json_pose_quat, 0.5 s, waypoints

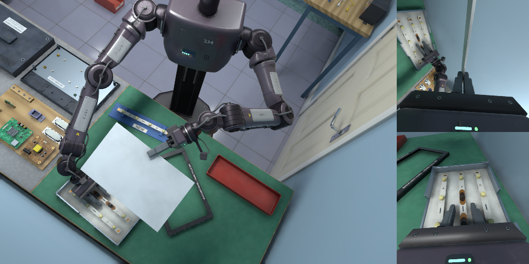R 729 -228 19, 34 72 -61, 90 -43 0, 36. L 615 -65 387, 58 -74 -35, 34 -17 92, 3. Base. Camera 944 -9 1331, -42 7 -90, -19 97 17
{"right": {"position": [0.729, -0.228, 0.019], "rotation": [0.236, -0.759, -0.478, -0.375], "gripper": 0.036}, "left": {"position": [0.615, -0.065, 0.387], "rotation": [0.554, 0.751, 0.331, 0.139], "gripper": 0.003}, "base": [0.000, 0.000, 0.000]}

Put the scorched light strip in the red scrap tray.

{"right": {"position": [0.730, -0.227, 0.016], "rotation": [0.234, -0.760, -0.478, -0.372], "gripper": 0.000}, "left": {"position": [0.616, -0.065, 0.387], "rotation": [0.556, 0.750, 0.330, 0.140], "gripper": 0.000}}
